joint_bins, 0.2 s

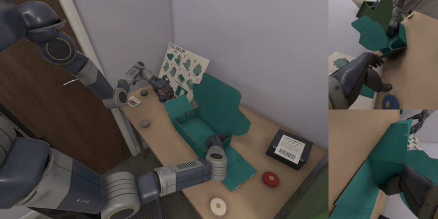R joints -8 28 0 44 63 -47 -147, 607 -10 19, 73 17 -67, -22 97 0, 0, tips 15 36 124, 23 48 124, 4 50 124, -12 51 122, -27 51 109. L joints 29 25 37 66 40 -103 -109, 436 385 79, 28 -21 -94, -59 73 -34, 71, tips 15 -5 124, 21 -91 126, 4 -91 125, -13 -91 122, -27 -88 109. Torso joints 675. Base. Camera 330 -366 649, 9 74 -66, 97 -22 -12

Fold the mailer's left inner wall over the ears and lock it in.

128 128 128 128 128 128 128 0 128 128 128 128 128 128 128 128 128 128 128 128 128 128 128 117 127 131 127 129 131 127 138 128 125 128 128 134 128 128 134 128 128 134 128 128 133 128 128 128 128 128
